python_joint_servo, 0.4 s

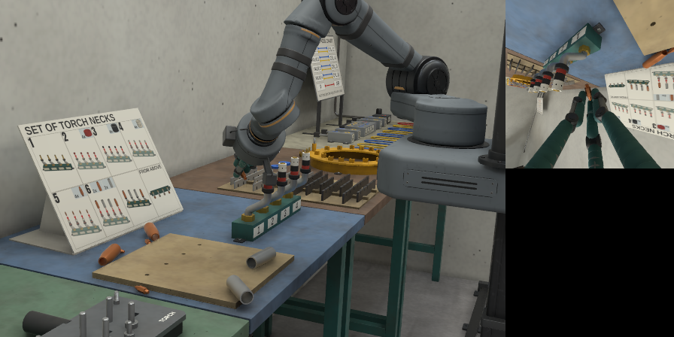R joints 54 -111 51 108 -84 77 83, 510 -16 162, 53 -65 -55, 19 72 -67, 14. Torso joints 889. Base. Camera -125 1324 475, 40 -89 -21, -91 -42 3
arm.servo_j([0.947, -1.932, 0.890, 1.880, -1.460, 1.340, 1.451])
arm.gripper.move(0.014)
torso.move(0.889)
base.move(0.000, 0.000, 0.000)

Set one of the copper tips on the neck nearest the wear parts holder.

arm.servo_j([0.924, -2.020, 1.004, 1.899, -1.571, 1.598, 1.688])
arm.gripper.move(0.000)
